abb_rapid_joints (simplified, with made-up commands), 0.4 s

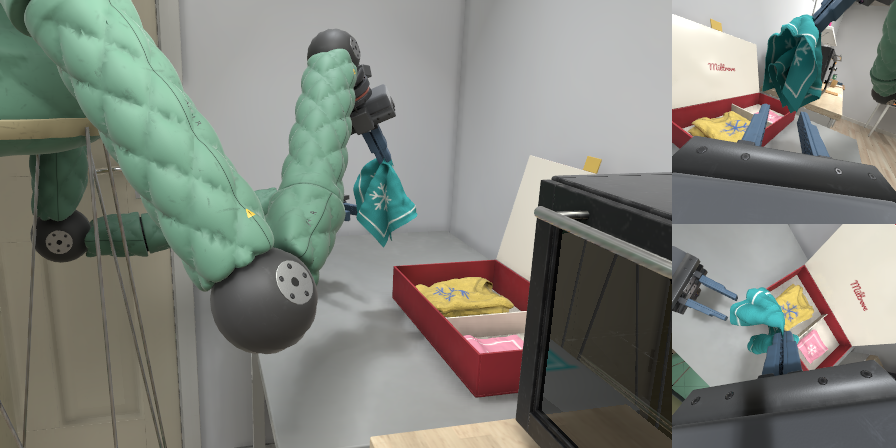R joints 26 26 -43 132 20 -101 -10, 622 -49 339, 52 16 -84, 79 -45 41, 2. L joints -9 1 1 108 91 -67 -82, 608 65 201, 39 -92 6, -92 -39 -1, 40. Torso joints 937. Base. Camera 199 -1071 506, 30 92 -26, 95 -31 1
T_ROB_R: MoveAbsJ [25.8,26.1,-42.9,131.7,20.4,-100.9,-9.7], v10, fine, tool0;
T_ROB_R: g_MoveTo 2.0;
T_ROB_L: MoveAbsJ [-9.1,1.1,0.6,108.4,91.4,-66.7,-82.2], v10, fine, tool0;
T_ROB_L: g_MoveTo 39.9;
Set_torso [937.4];
Set_base [0.0,0.0,0.0];

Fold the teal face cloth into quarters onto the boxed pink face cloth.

T_ROB_R: MoveAbsJ [25.8,26.1,-42.9,131.6,20.4,-100.8,-9.7], v10, fine, tool0;
T_ROB_R: g_MoveTo 3.2;
T_ROB_L: MoveAbsJ [-13.4,-3.4,0.6,112.4,87.5,-59.7,-83.1], v60, fine, tool0;
Set_base [0.0,0.1,0.0];
